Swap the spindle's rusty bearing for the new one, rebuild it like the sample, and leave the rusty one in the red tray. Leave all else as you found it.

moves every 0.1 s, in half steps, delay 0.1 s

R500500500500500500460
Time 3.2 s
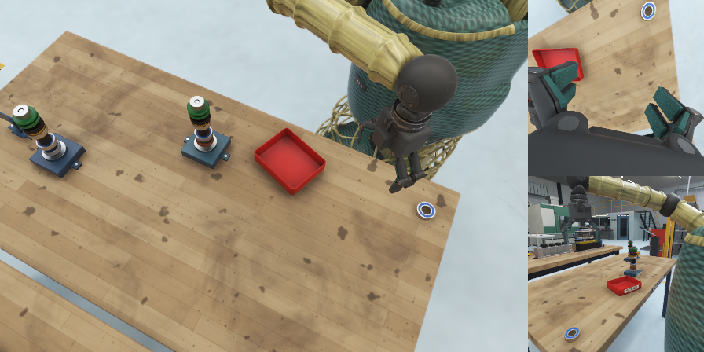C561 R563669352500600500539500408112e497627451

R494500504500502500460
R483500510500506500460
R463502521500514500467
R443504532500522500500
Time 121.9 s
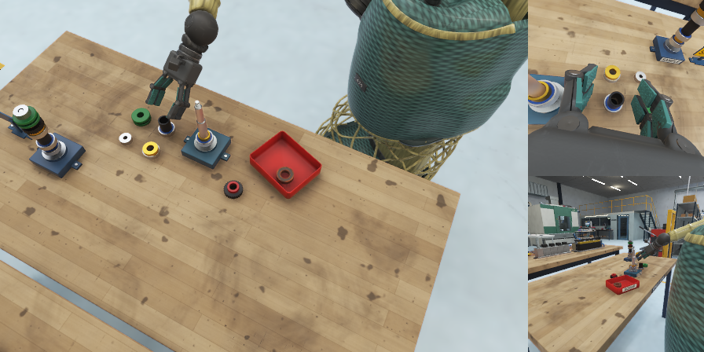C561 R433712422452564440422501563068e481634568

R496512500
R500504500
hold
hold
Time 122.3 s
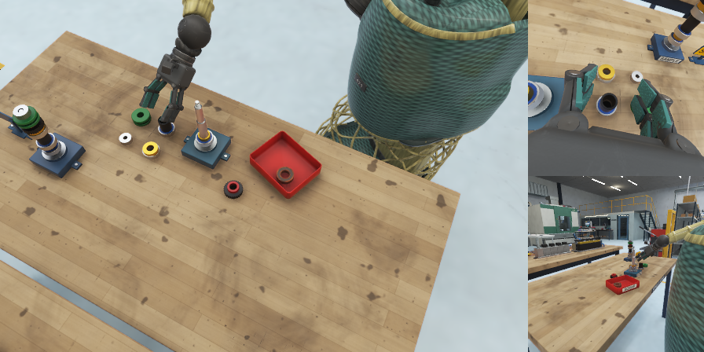C561 R430715423452564440422500563068e479636567

hold
R502508501
R503520499
R501538498
R503552499
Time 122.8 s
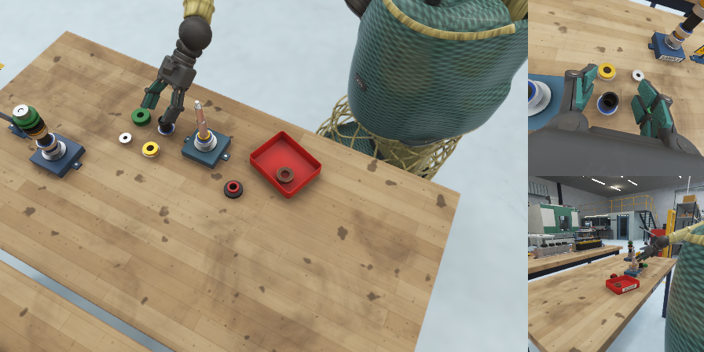C561 R430717422452564440422500563068e479637567

R502554501
R502546501
R501534498
R501522498
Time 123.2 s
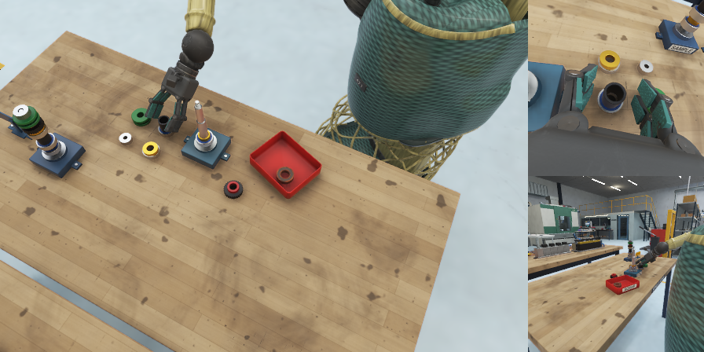C561 R431728423452564440422500563068e475645566

R501510498
hold
hold
R500500500502500501460
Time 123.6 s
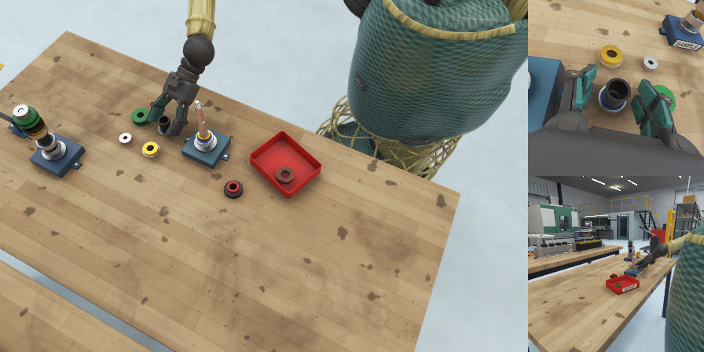C561 R431731422452564440422500563068e473647566

R500500500502500501460
R500500500500500500460
R502498501500500500460
R502500501500500500490
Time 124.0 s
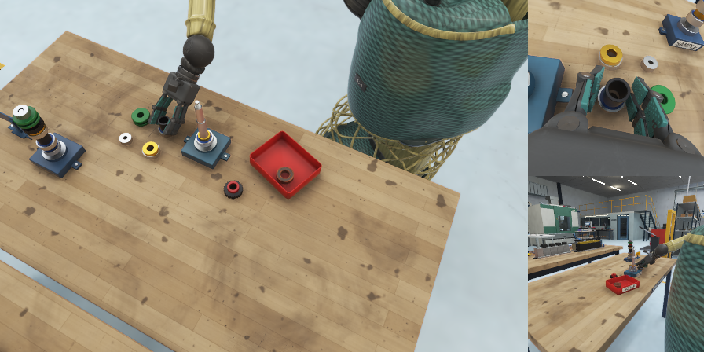C561 R431731422452564441422500563048e474647566

R501500498500500500490
R501500498500500500490
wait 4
R500488500
R500470500
R501442498
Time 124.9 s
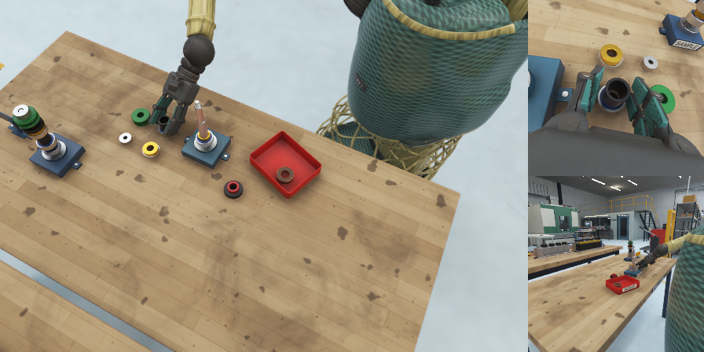C561 R431731422452564441422500563048e474646566

R501418498e527452508
R503402499e534444508
R505396498e539436506
R510392493
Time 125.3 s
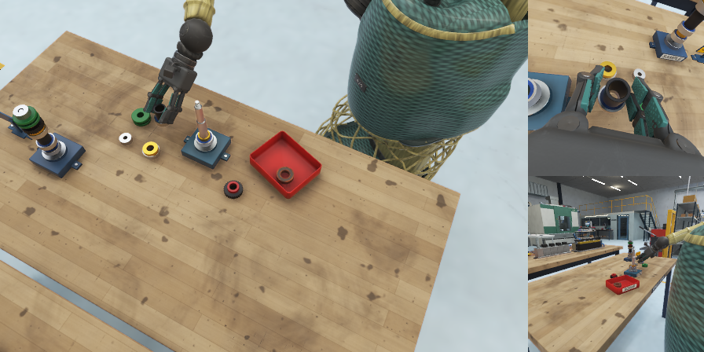C561 R431715422452564441422500563048e479637567

R515394491
R521396487
R529400484
R541406476
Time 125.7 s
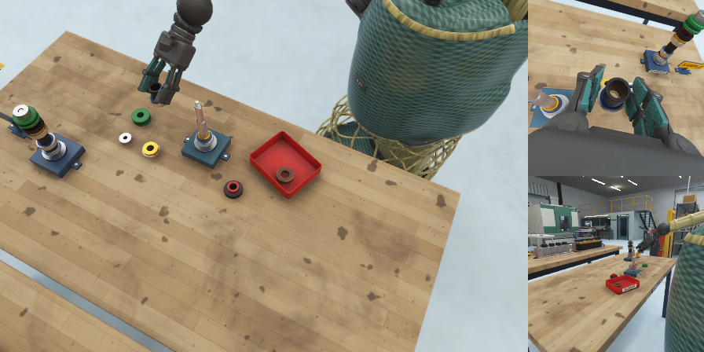C561 R434692421452564441422500563048e488623568

R555416469
R571438461
R583460455
R581484455
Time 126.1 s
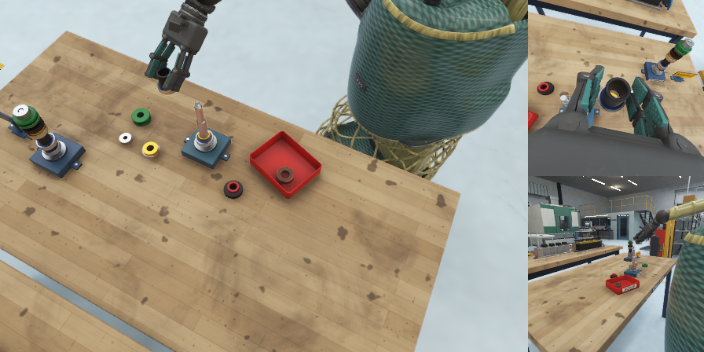C561 R446675414452565441422500563048e495613564

R572502460
R548516475
R525520489
R507512499
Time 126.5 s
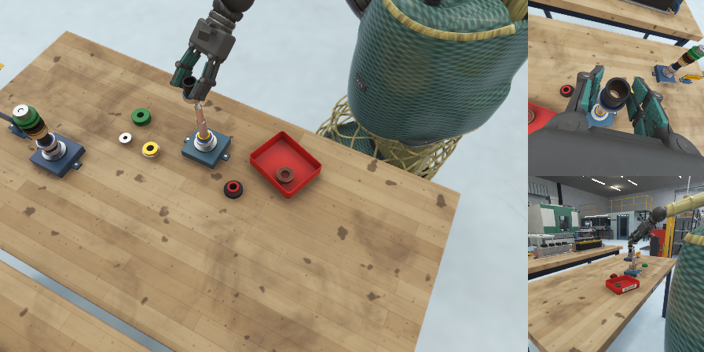C561 R461674406451564441423499563048e497606556

R502504501
hold
hold
R500512500
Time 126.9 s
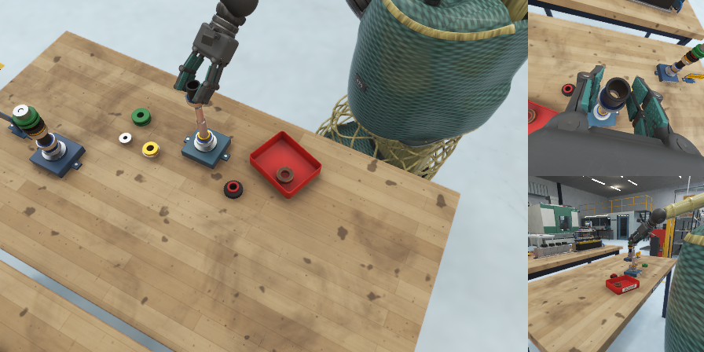C561 R461676406452564441422500563048e497606556

R500526500
R500542500
R500554500e473526492
R500566500e467532490
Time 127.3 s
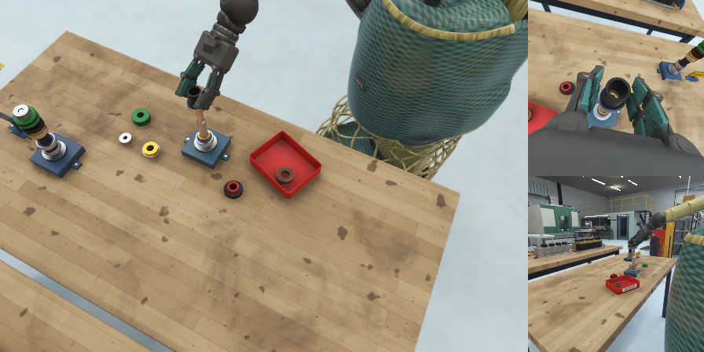C561 R461683406452564441422500563048e495608554

R500572500
R503564499
R501552498
R500546500497500503500
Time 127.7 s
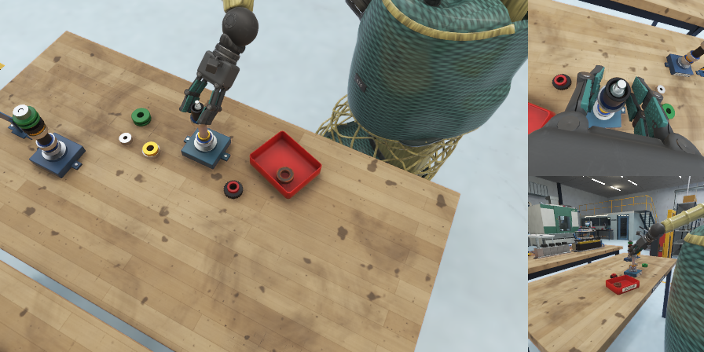C561 R461697406452564440422500563048e488615552

R500556500494500504500
R500564500491500505500
R498564499493500506500
R499550497
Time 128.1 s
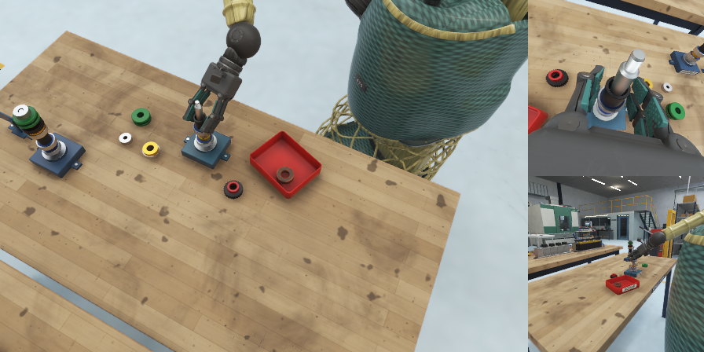C561 R461708406449559438422500563048e481624552

R496540498
R497540497500500500500
R497536497
R497532497
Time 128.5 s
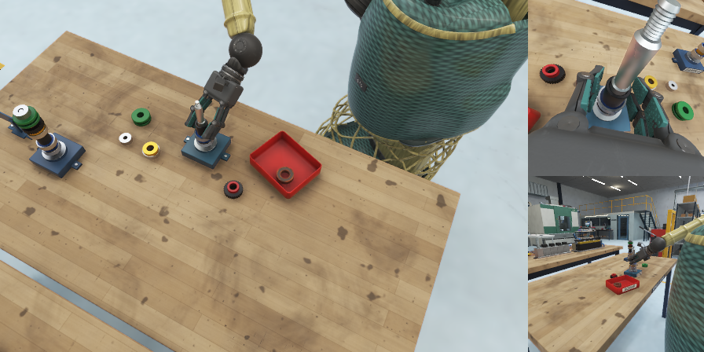C561 R462713406448557436422499563049e476631551

hold
hold
R498512499
R498506499
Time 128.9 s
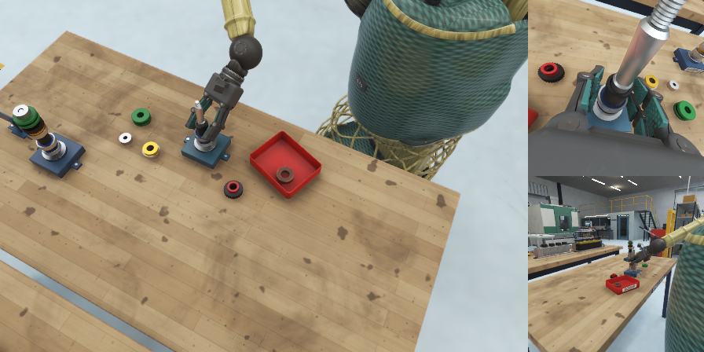C561 R461715406448557436422499563048e475632551

R498500499
R498496499
hold
hold
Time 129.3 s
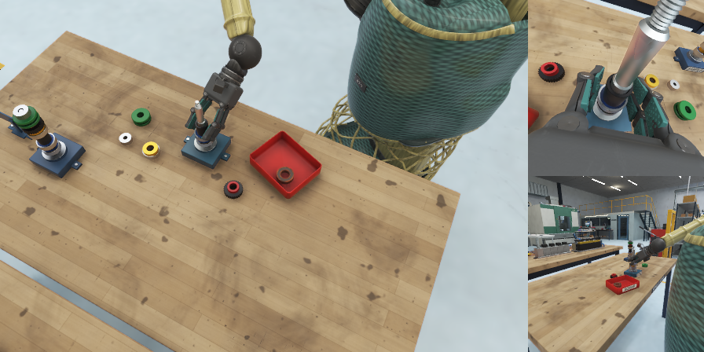C561 R461715406448558437422500563048e476631551

R500496500500500500517
hold
R500498500
hold
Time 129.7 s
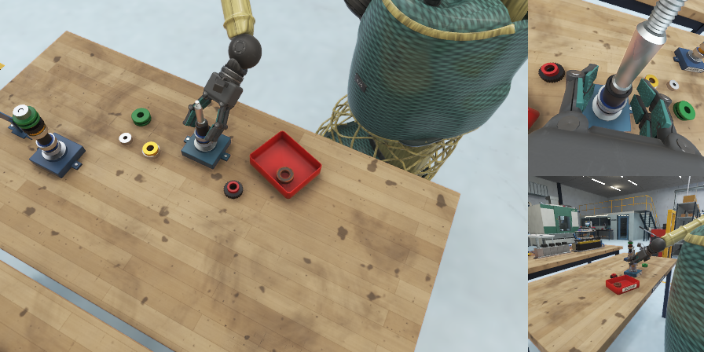C561 R461714406448558437422500563065e476631551

R500494500501500498500
R501482498503502497500
R501460498507502494500
R501436498511502490500
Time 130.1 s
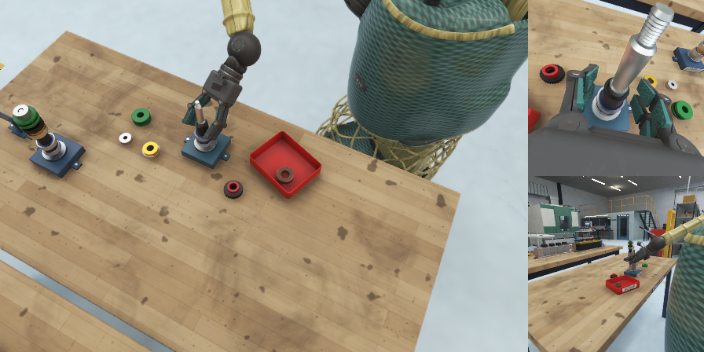C561 R461712406449560438423500564065e477629551

R499414497515504485500
R498404495516506483500e569408487
R498400495518506484500e557432490
R496402498518506484500
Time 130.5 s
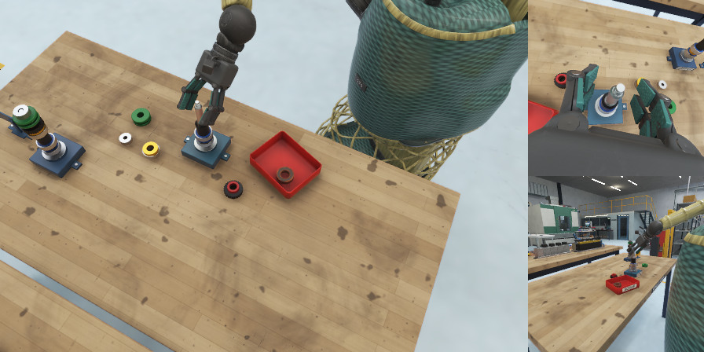C561 R461693406454571447425501566065e490611549

R488414497516504483500
R469434495514504484500
R443462497514504484500
R416488498515504485500
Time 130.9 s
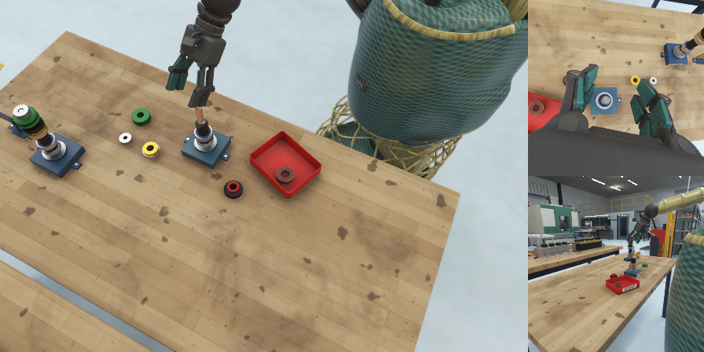C561 R456676405462582457427502568065e495605547

R405510498518506484500
R406534496519506482500
R417556496518506484503
R429576497518506484500
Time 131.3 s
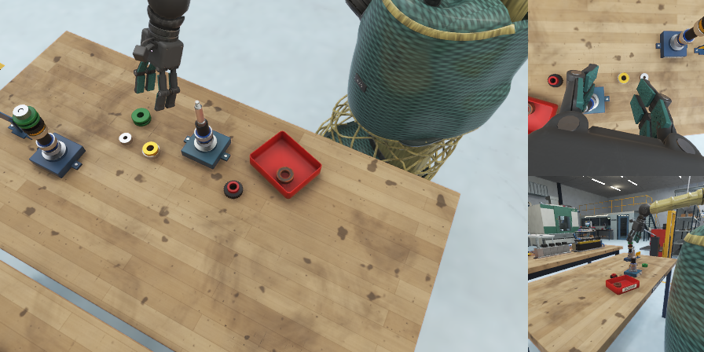C561 R436680405473591469430503571065e487612538

R444588497518506484500
R458596497519506482500
R471600496519504482500
R482604496518504484500
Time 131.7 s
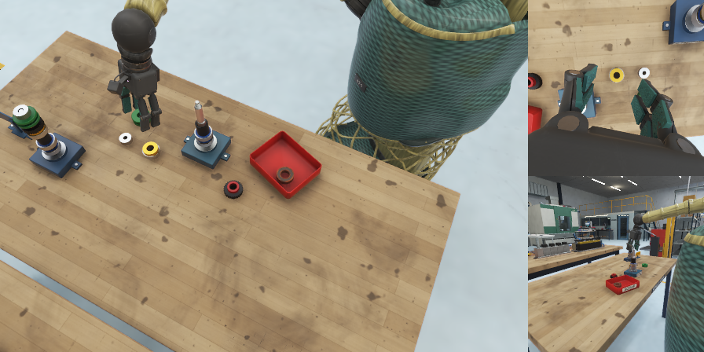C561 R425699404485598484433502574068e478622526

R488600497518506484500
R493590497517504486500
R495572496514504489500
R498548499510502493500
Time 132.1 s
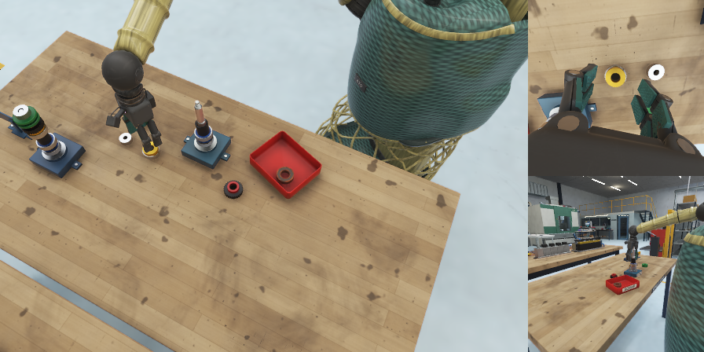C561 R422720403497600497436501577068e471633513

R500526500504502495500
hold
hold
hold
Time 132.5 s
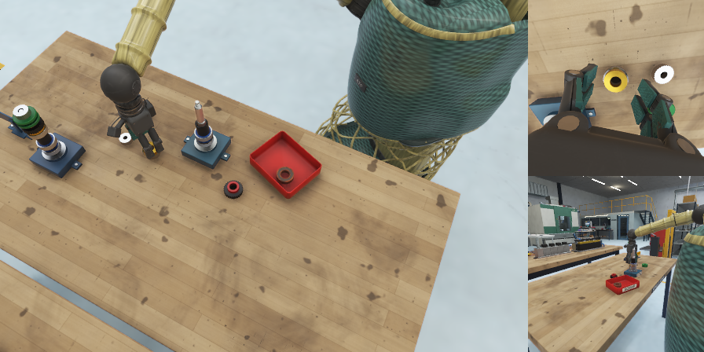C561 R422726403500600500437500577068e469637509

hold
hold
R500508500
R500518500
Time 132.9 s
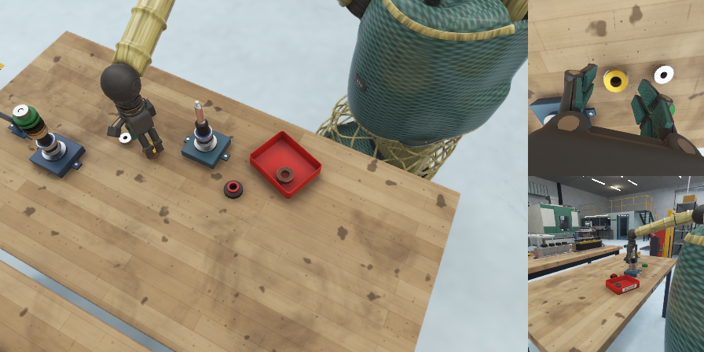C561 R422725403500600500437500577068e469637509

R500530500
R501536498
R501532498
R500522500
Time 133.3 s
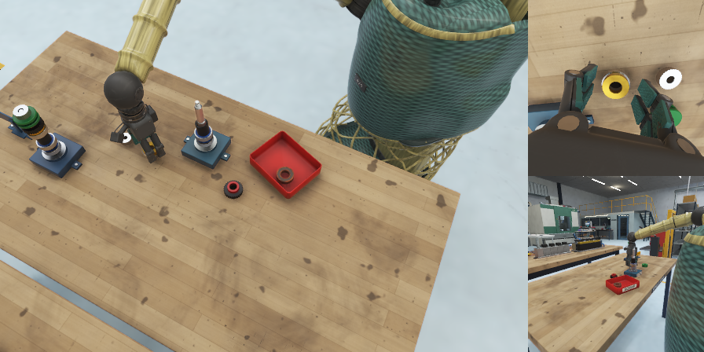C561 R422732403500600500437500577068e468639509

R502510501
hold
R500500500
R500500500500500500460
R500500500500500500460
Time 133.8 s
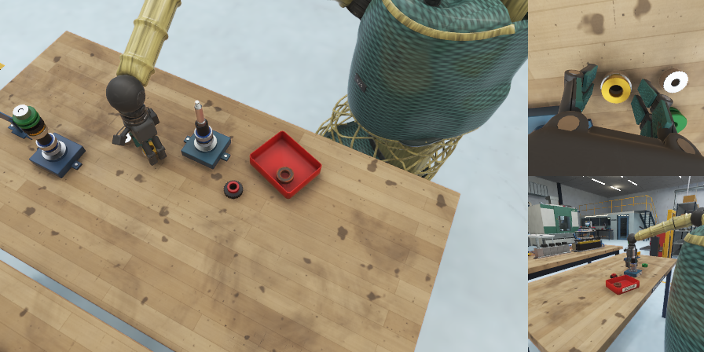C561 R422734403500600500437500577068e467640508

R500498500500500500460
R500498500502500501460
R501500498500500500490
R501498498500500500490
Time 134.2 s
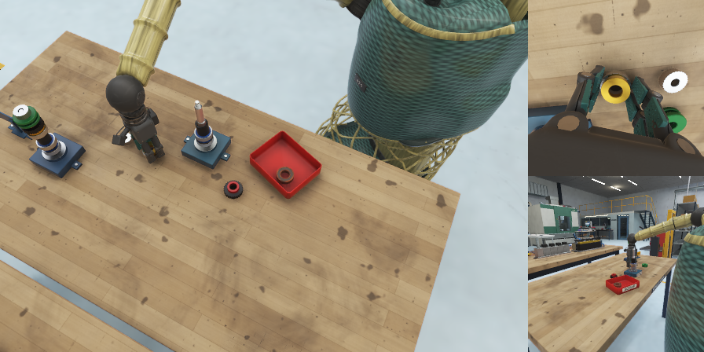C561 R422734403500600500437500577048e467640508

R500498500500500500490
hold
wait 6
R502496501
hold
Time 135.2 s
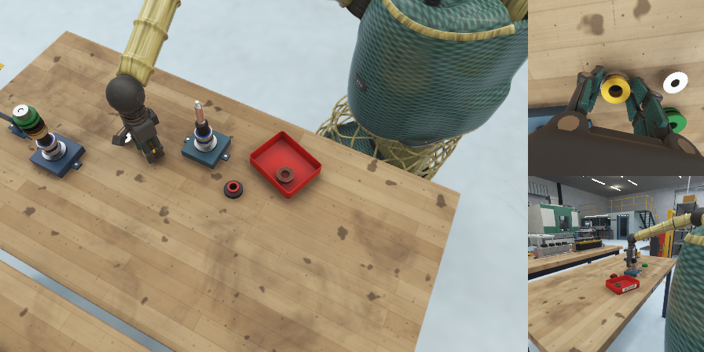C561 R422734403500600500437500577047e467641508

hold
hold
R500486500
R500468500
